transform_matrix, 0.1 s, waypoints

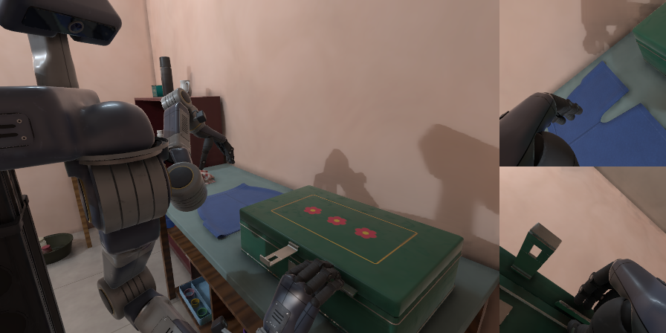R 361 -338 112, 100 0 -8, 8 0 100, 20, tips 15 30 124, 21 64 125, 4 66 125, -12 66 122, -28 68 109. L 427 170 214, 0 0 -100, -100 -1 0, 96, tips 15 12 123, 21 -106 124, 4 -106 125, -13 -107 122, -28 -104 102. Base. Camera 25 -599 450, 55 79 -28, 81 -58 -3
right matrix: -0.002 0.079 0.997 0.361 1.000 -0.004 0.002 -0.338 0.004 0.997 -0.079 0.112; gripper: 0.020; thumb: 0.015 0.030 0.124; index: 0.021 0.064 0.125; middle: 0.004 0.066 0.125; ring: -0.012 0.066 0.122; little: -0.028 0.068 0.109
left matrix: 0.008 -1.000 -0.003 0.427 -1.000 -0.008 0.002 0.170 -0.002 0.003 -1.000 0.214; gripper: 0.096; thumb: 0.015 0.012 0.123; index: 0.021 -0.106 0.124; middle: 0.004 -0.106 0.125; ring: -0.013 -0.107 0.122; little: -0.028 -0.104 0.102
base: 0.000 0.000 0.000

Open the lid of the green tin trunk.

right matrix: -0.001 0.081 0.997 0.368 1.000 -0.003 0.001 -0.339 0.003 0.997 -0.081 0.112; gripper: 0.021; thumb: 0.015 0.029 0.124; index: 0.021 0.064 0.126; middle: 0.004 0.065 0.125
left matrix: 0.000 -1.000 -0.001 0.426 -1.000 0.000 0.002 0.169 -0.002 0.001 -1.000 0.215
